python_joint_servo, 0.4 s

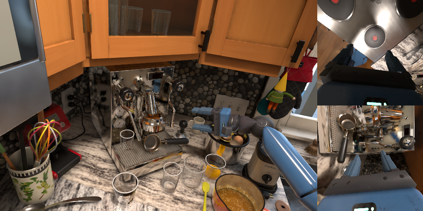R joints 52 2 107 51 -50 41, 515 -552 1138, 94 -23 -24, 24 -6 97, 59. L joints 0 46 72 1 -114 -147, 680 217 1152, 7 -1 -100, 55 -84 5, 94. Torso joints 820. Camera 520 134 1544, 18 -86 -48, -96 -26 10
right.servo_j([0.902, 0.039, 1.864, 0.889, -0.870, 0.710])
right.gripper.move(0.059)
left.servo_j([0.006, 0.807, 1.249, 0.015, -1.990, -2.562])
left.gripper.move(0.094)
torso.move(0.820)

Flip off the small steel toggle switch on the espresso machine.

right.servo_j([0.900, 0.037, 1.869, 0.886, -0.869, 0.713])
right.gripper.move(0.094)
left.servo_j([0.007, 0.805, 1.252, 0.016, -1.991, -2.563])
